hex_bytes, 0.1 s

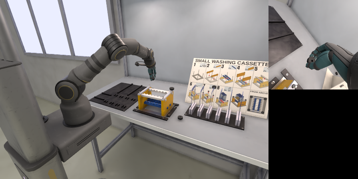R 97 360 1005, 0 100 0, 43 0 90, 19, tips 12 21 106, 18 53 104, 4 54 103. Base. Camera 502, -3 40 92, 100 8 0

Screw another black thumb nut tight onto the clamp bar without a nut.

84374A7F37F9804699F1E800800800800800800800800800800800800
